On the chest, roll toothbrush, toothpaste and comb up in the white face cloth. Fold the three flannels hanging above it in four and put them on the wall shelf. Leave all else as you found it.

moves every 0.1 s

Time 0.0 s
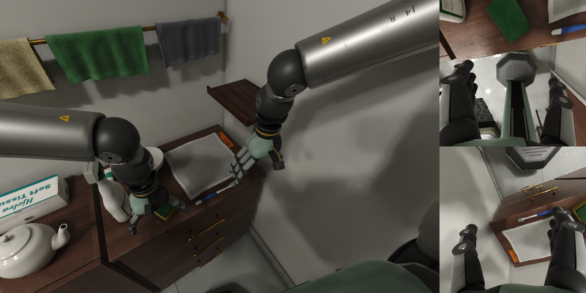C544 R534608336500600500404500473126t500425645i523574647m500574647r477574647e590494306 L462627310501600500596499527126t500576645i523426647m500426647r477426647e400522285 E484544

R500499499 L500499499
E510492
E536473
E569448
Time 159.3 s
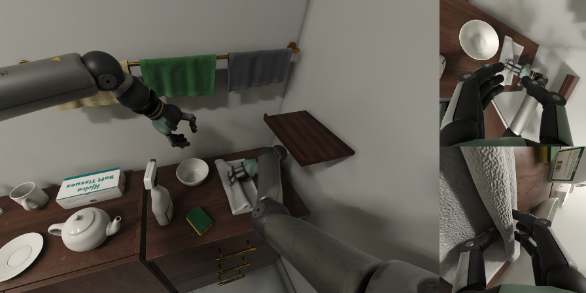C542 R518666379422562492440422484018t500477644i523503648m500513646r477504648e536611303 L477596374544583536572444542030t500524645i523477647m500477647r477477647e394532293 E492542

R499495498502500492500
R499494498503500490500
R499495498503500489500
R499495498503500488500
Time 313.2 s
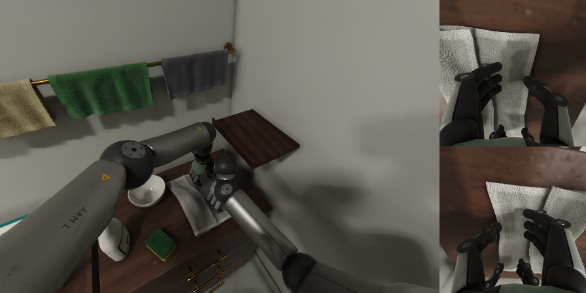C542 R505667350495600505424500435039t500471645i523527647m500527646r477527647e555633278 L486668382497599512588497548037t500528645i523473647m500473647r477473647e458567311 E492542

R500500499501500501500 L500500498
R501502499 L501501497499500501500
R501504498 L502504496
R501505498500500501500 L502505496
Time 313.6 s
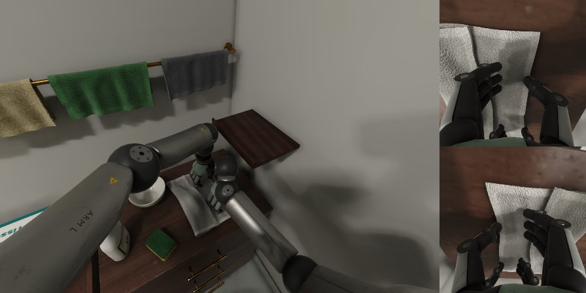C542 R506669350494600506424499435039t500471645i523527647m500527646r477527647e555633277 L486670381496599511588499548037t500528645i523473647m500473647r477473647e461568310 E492542

R501506498 L501506497
R500506499 L500505498
R500504499501500500500 L499504497
R500503499 L499503497
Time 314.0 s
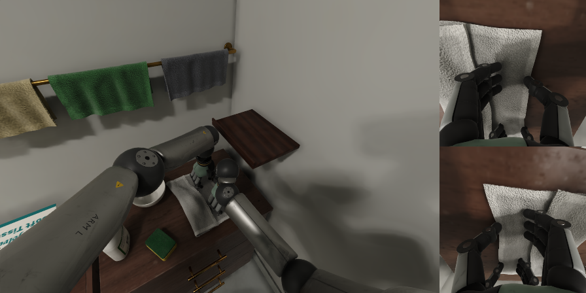C542 R506671350493600506424499435039t500471645i523526646m500527646r477527647e554634275 L487671381496599511588499548037t500528645i523473647m500473647r477474646e463570310 E492542

hold
Ri500501500 L500503498500500500500r500499501
hold
L500503498500500500500r500498501
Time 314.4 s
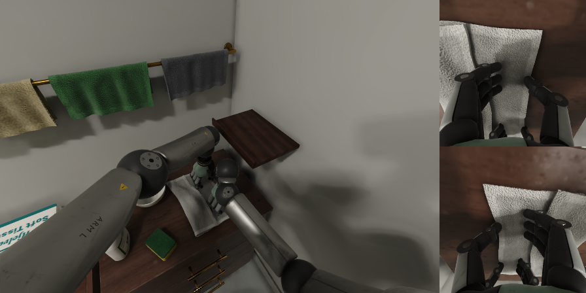C542 R506671351493600506424499435039t500471645i523527646m500527646r477527647e554634275 L486671382495599510588499548037t500528645i523473647m500474647r477474646e465571309 E492542

Ri500501501
hold
Lr500498502
Rt500502500i500500501m500499500r500498500 Lt500498500i500503499m500503499r500499501
Rt500505500i500496500m500496500r500495500 Lt500495500i500506500m500506500r500503501
Lr500504501
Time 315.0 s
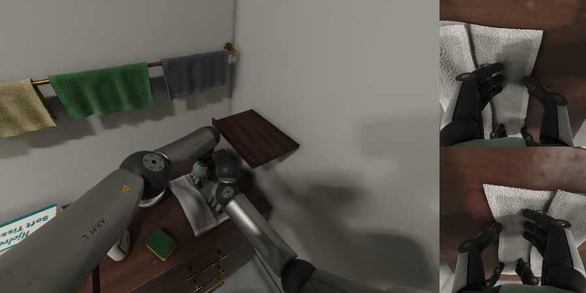C542 R506671351493600506424499435034t500473645i523526646m500525646r477524647e554634276 L486672382495599510588500548031t500526645i523476647m500477647r477475646e466572309 E492542

Rt500505500i500495500m500496500r500495500 Lt500495500i500505500m500505500
Rt500505500m500496500r500495500 Lt500495500i500506500m500506500r500504501
Rt500505500i500496500m500496500r500495500 Lt500495500i500506500m500506500r500504501
Rt500505500i500496500m500496500r500495500 Lt500495500i500506500m500506500r500499500
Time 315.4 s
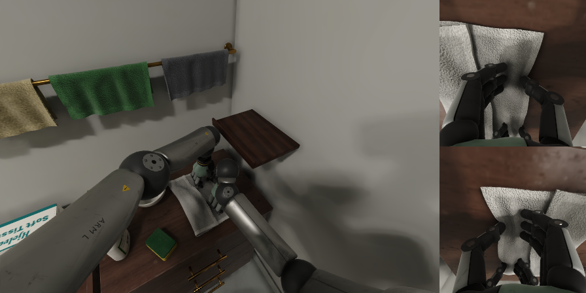C542 R506671351493600506424499435025t500479645i523522646m500521646r477519647e554634276 L486671382495599510588500548020t500521645i523483647m500483647r477477646e466572309 E492542

Rt500505500m500496500r500495500 Lt500495500i500506499m500506499
Rt500505500i500496501m500496500r500495500 Lt500495500i500506499m500506499
Rt500505500m500496500r500495500 Lt500495500i500505500m500506500
Rt500505500i500496501m500495500r500495500 Lt500495500i500504500r500498501
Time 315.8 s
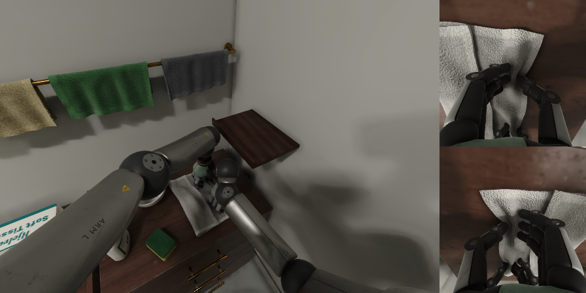C542 R506671351493600506424499435016t500483645i523519646m500518646r477514647e554634276 L486672382495599510588500548010t500516645i523488646m500488647r477476645e466572309 E492542

Rt500505500i500495500m500495500r500495500 Lt500495500i500504500m500505500
Rt500505500i500495500m500495500r500494500 Lt500495500i500505500m500507499
Rt500505500i500495500m500495500r500494500 Lt500494500i500505500m500508499
Rt500505500i500496500m500495500r500494500 Lt500499499i500505500m500503498
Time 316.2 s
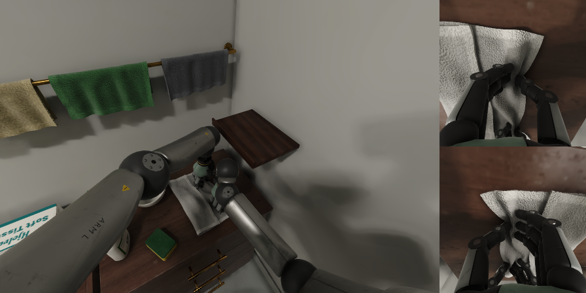C542 R506671351493600506424499435005t500489645i523513646m500512647r477508647e554634276 L487671382495599510588499548007t500513646i523494647m500488649r477475646e466572309 E492542

Rt500506500i500496501m500495500r500494500 Lt500499499i500505500m500503498
Rt500506499i500496500m500494499r500493499 Li500505500
Rt500507499i500495500m500493499 Lt500492498i500502499m500507498r500501501
Rt500502499i500495500m500497499 Lt500487495i500503497m500510497r500504500
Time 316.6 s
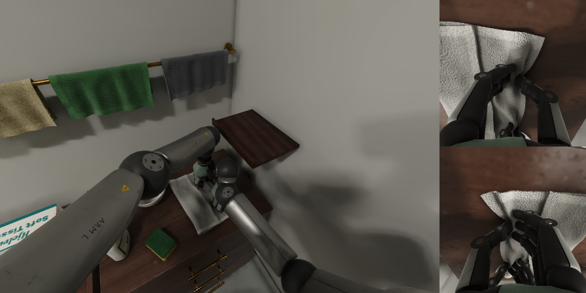C542 R506671351493600506424499435003t500490646i523509646m500511648r477503647e554634276 L486672382495599510588499548006t500512645i523498647m500488648r477475646e466572309 E492542

Ri500495500 Lt500483492i500505496m500513495r500506499
Ri500495500 Lt500485493
Ri500495500
Ri500495500 Lt500487494
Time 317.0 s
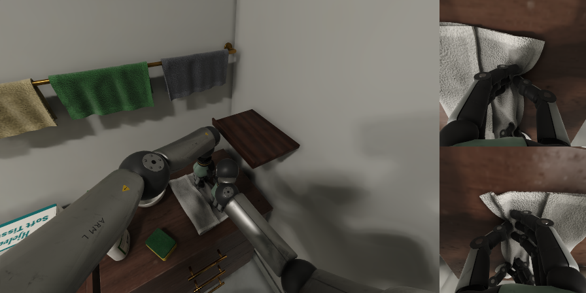C542 R506671351493600506424499435004t500489646i523504647m500511648r477502647e554634276 L487672382495599510588499548002t500508644i523501644m500489647r477480644e466572309 E492542

Rt500505498i500499500m500496499 Lm500512496
Rt500511495i500497498m500493497r500495498
Rt500516492i500494496m500490496r500492496
Rt500518491i500493497m500489496r500491496
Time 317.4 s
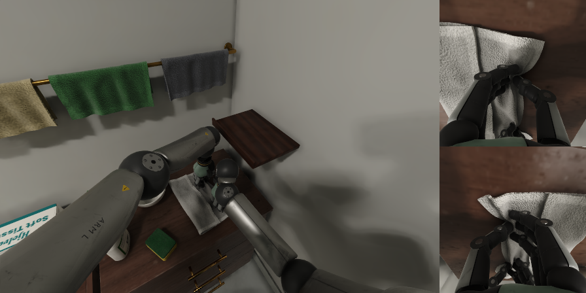C542 R506671351493600506424499435002t500491645i523502645m500511647r477499646e554634276 L487672382495599510588499548002t500508644i523501643m500489647r477480644e466572309 E492542

hold
Rt500516492
Rr500495498
hold
hold
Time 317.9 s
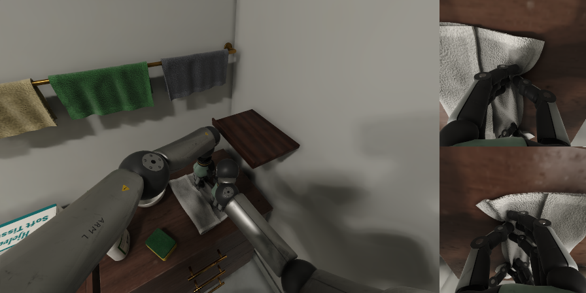C542 R506671351493600506424499435002t500492645i523499645m500511648r477497646e554634275 L487672382495599510588499548002t500508644i523501643m500489647r477481644e466572309 E492542

hold
hold
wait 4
R500497500502501498500 L499499497501500498500
R501492500504502497500 L501493498502500496500
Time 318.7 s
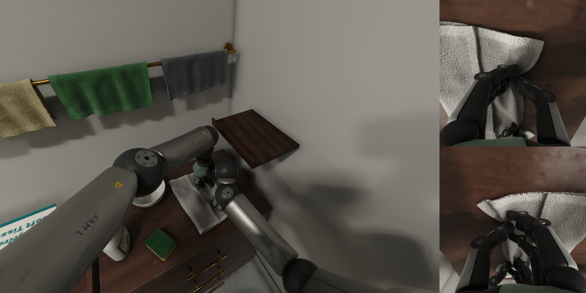C542 R506670351495600508424502435002t500492645i523499645m500512648r477497645e555634276 L486671381497599511588498548002t500508644i523502643m500489647r477481644e463571310 E492542

R502488501507504496500 L503488500504500493500e463490508
R503485502509505494500 L505483502506500491500r500501500e457491506
R507487504510504493500 L509485505507500489500
R511490507510504493500 L514489507507500488500i500502500
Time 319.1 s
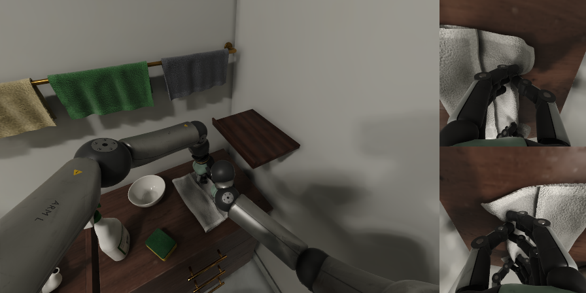C542 R508665352504598520421515441001t500493645i523498644m500512648r477496645e565632281 L490666383508598519586484548002t500508644i523502643m500488648r477482644e446566312 E492542

R515493508510504493500r500497498 L516493508506500488500
R517494509510504492500 L517494509506500488500m500513496
R517493510509503492500 L517494509507500488500t500487494
R516492510509503492500 L517493509507501489500
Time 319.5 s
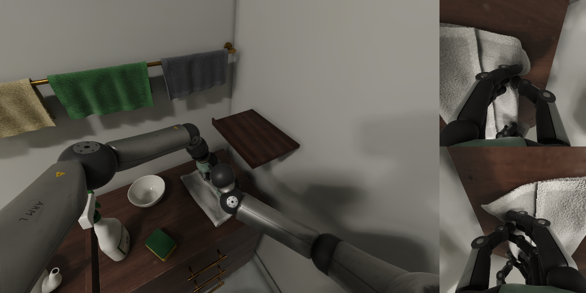C542 R516662357518592535421535450001t500493645i523498644m500512648r477494644e575627288 L498663388527592529581462545001t500507644i523503644m500488648r477482644e437568311 E492542

R516492509508503493500 L516492509506501489500m500514495r500501500
R515493509507503494500 L515493508505500490500
R512494507505502495500 L513495506504500492500i500501500
R509496505504501496500 L510496504503500494500t500488494m500515495
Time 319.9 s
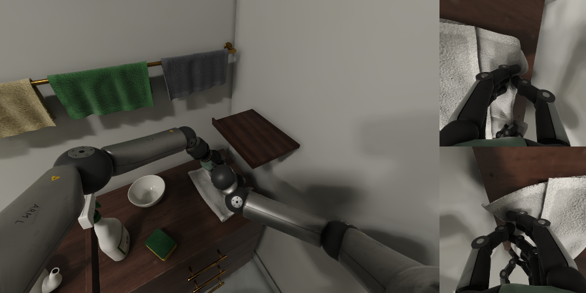C542 R522660361527586542422546456001t500494645i523498644m500512648r477493643e582621294 L504660392538586534576450542001t500507644i523503644m500488648r477483644e434571311 E492542

L504497502502500496500
R501498499501500499500
Re497497504
Lt500488494r500501500
